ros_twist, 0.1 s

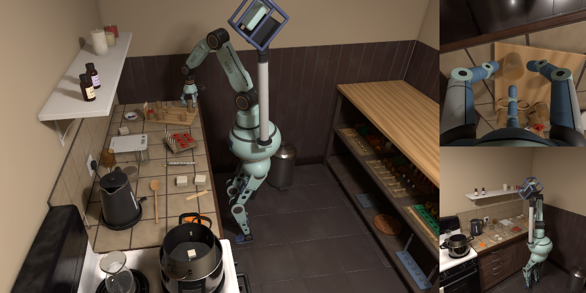R 322 -311 995, 0 0 -100, 65 76 0, 56, tips 0 -36 147, 31 18 147, -31 18 147. Base. Camera 328 1704 2034, -8 -81 -57, -99 11 -2

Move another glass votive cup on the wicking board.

twist: {linear: {x: -0.003, y: -0.009, z: -0.064}, angular: {x: 0.00, y: 0.00, z: 0.00}}
gripper: {position: 0.056}
thumb: {thumb_x: 0.000, thumb_y: 0.000, thumb_z: 0.000}
index: {index_x: 0.000, index_y: 0.000, index_z: 0.000}
middle: {middle_x: 0.000, middle_y: 0.000, middle_z: 0.000}
cmd_vel: {linear: {x: 0.000, y: 0.000}, angular: {z: 0.00}}
